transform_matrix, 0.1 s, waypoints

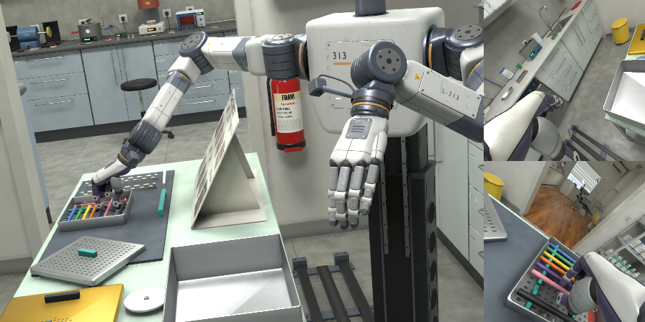R 318 -673 35, 7 -12 -99, 54 -83 14, 4, tips 15 32 124, 16 58 125, 6 45 65, -10 41 58, -22 41 52. L 614 165 248, 0 0 -100, -100 0 0, 96, tips 15 12 123, 21 -106 124, 4 -106 125, -13 -107 122, -28 -104 102. Base. Camera 1487 538 631, -80 -52 -30, -51 85 -11
right matrix: 0.841 0.536 0.072 0.318 0.541 -0.833 -0.116 -0.673 -0.002 0.136 -0.991 0.035; gripper: 0.004; thumb: 0.015 0.032 0.124; index: 0.016 0.058 0.125; middle: 0.006 0.045 0.065; ring: -0.010 0.041 0.058; little: -0.022 0.041 0.052
left matrix: 0.001 -1.000 0.000 0.614 -1.000 -0.001 0.000 0.165 0.000 0.000 -1.000 0.248; gripper: 0.096; thumb: 0.015 0.012 0.123; index: 0.021 -0.106 0.124; middle: 0.004 -0.106 0.125; ring: -0.013 -0.107 0.122; little: -0.028 -0.104 0.102
base: 0.000 0.000 0.000

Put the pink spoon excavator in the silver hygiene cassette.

right matrix: 0.841 0.536 0.072 0.319 0.540 -0.833 -0.116 -0.674 -0.002 0.137 -0.991 0.063; gripper: 0.005; index: 0.015 0.062 0.126; middle: 0.006 0.044 0.067; ring: -0.010 0.041 0.060; little: -0.022 0.041 0.054
base: 0.000 0.000 -0.001
